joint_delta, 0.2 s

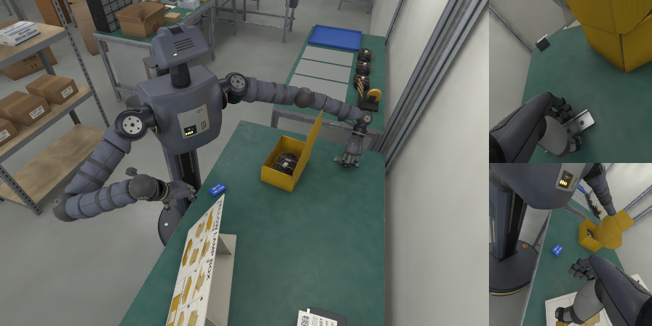R joints 39 60 -25 128 109 -92 -42, 340 -202 984, 0 0 -100, -21 98 0, 68, tips 15 5 124, 21 88 125, 4 88 125, -12 89 121, -27 87 110. L joints 59 64 -68 25 127 -87 -102, 455 621 815, -6 -5 -100, -55 84 -1, 42, tips 15 -19 124, 21 -73 125, 4 -79 125, -12 -72 122, -27 -75 109. Torso joints 660. Base. Camera 932 -367 1797, -55 42 -72, 59 81 2

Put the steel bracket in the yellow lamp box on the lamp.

R503498498500499499502501t500500500i500500500m500500500r500500500l499504498 L503494497488494497497492t500496500i500505500m500504500r500506500l500505500 B500500500
